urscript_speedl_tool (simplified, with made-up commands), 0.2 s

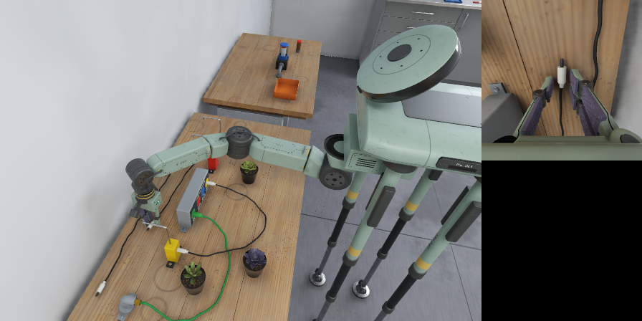R -297 957 706, 0 100 0, -94 0 35, 28. Base. Camera 975, 2 68 73, 100 -2 0

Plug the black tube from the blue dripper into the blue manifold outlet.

speedl(in_tool([0.000, 0.000, 0.000, 0.01, 0.00, 0.00]), a=5)
rq_move(255)
set_base([0.000, 0.000, 0.00])
